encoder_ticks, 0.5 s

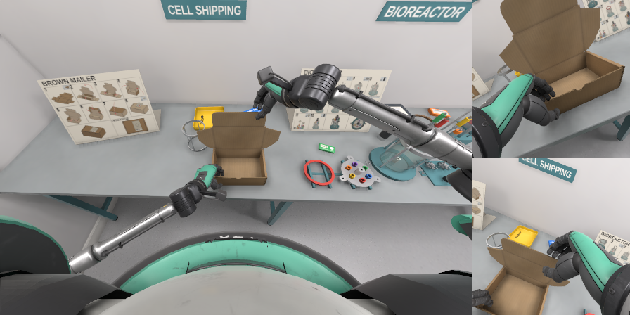R joints 56 52 -61 122 38 -63 74, 487 -69 311, 14 37 -92, 99 1 16, 28, tips 15 25 125, 21 68 125, 4 68 125, -12 69 122, -27 71 109. L joints -2 41 -47 118 -17 -43 76, 367 64 69, 22 -33 -92, -97 2 -24, 28, tips 15 -25 124, 21 -68 126, 4 -68 125, -11 -68 121, -31 -73 109. Torso joints 373. Base. Head 0 54. Camera 81 0 640, 57 0 -82, 0 -100 0
2684,2635,1357,3441,2483,1328,2887,28,15,25,125,21,68,125,4,68,125,-12,69,122,-27,71,109,2020,2511,1513,3388,1850,1562,2917,28,15,-25,124,21,-68,126,4,-68,125,-11,-68,121,-31,-73,109,373,0,0,2048,2048,2666

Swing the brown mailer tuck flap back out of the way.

2686,2618,1357,3420,2477,1323,2892,23,15,30,125,21,64,125,4,64,125,-12,64,122,-27,67,109,2027,2512,1509,3376,1871,1575,2917,24,15,-27,125,21,-63,126,4,-64,125,-14,-67,122,-24,-70,109,373,0,0,2048,2048,2666
